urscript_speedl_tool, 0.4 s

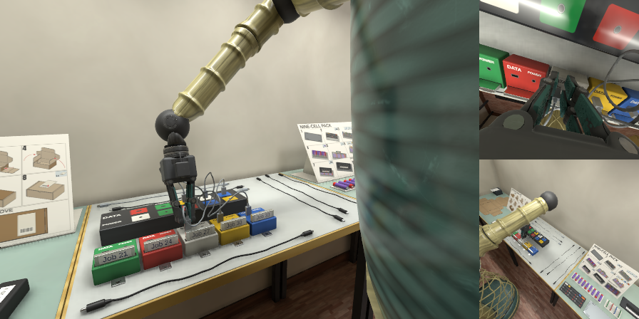R -144 247 534, 14 96 -26, 88 1 48, 15. Base. Camera 1096, 0 20 98, 100 2 0

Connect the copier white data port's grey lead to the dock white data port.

speedl(in_tool([0.006, 0.001, 0.021, 0.00, 0.00, 0.00]), a=5)
rq_move(255)
set_base([0.000, 0.000, 0.000])
